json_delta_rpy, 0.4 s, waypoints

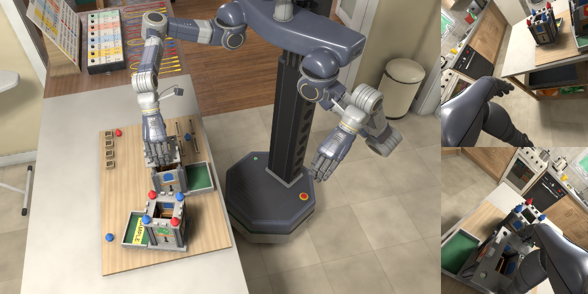R 578 -26 224, -1 -1 -100, 50 86 -1, 96, tips 15 -20 119, 21 110 122, 4 108 124, -12 109 121, -28 102 104. L 275 412 279, 0 0 -100, -100 0 0, 96, tips 15 12 123, 21 -106 124, 4 -106 125, -13 -107 122, -28 -104 102. Base. Camera 970 745 1219, -41 -49 -77, -74 67 -3

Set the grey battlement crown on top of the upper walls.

{"right": {"position": {"x": -1.1, "y": 12.2, "z": -7.9}, "rotation": {"roll": 0.2, "pitch": -0.1, "yaw": 0.0}, "thumb": {"thumb_x": -2.0, "thumb_y": 6.0, "thumb_z": 2.0}, "index": {"index_x": -0.1, "index_y": -8.6, "index_z": 3.1}, "middle": {"middle_x": -0.1, "middle_y": -4.6, "middle_z": 0.9}, "ring": {"ring_x": 0.5, "ring_y": -3.8, "ring_z": 1.0}, "little": {"little_x": 0.0, "little_y": 0.8, "little_z": -0.1}}, "left": {"position": {"x": 0.0, "y": -0.2, "z": 0.4}}, "base": {"forward": 0.0, "left": -0.1, "turn_left": 0.0}}
